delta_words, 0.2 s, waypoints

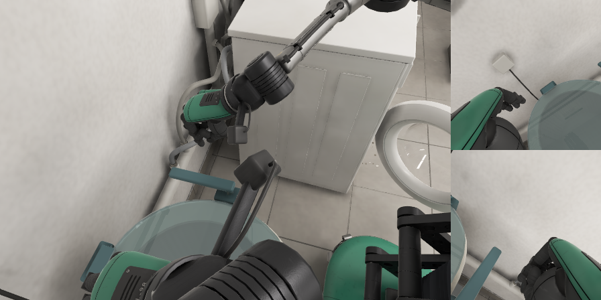R -86 515 400, -12 99 4, -95 -13 30, 0, tips 21 44 80, 18 48 125, 6 44 74, -10 40 66, -22 39 60. L -98 374 74, 0 100 0, 95 0 -30, 96, tips 15 12 123, 21 -106 124, 4 -106 125, -12 -107 122, -28 -104 102. Camera 1475, -6 81 59, 100 7 0

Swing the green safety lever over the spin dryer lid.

R left 16 down 17 near 3t501500500i500500500m500500500r500500500l500500501 L right 0
